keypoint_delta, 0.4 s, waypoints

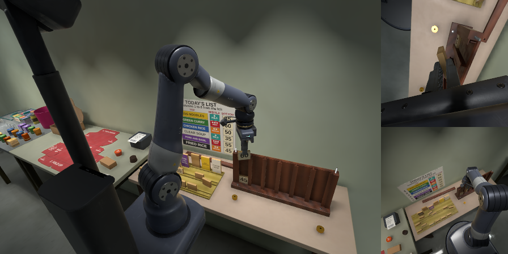R 178 514 714, 0 100 0, 0 0 100, 10. Base. Camera 764, -5 46 89, 99 11 0

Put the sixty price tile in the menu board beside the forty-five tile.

R568504522491500511511500487 B500500500
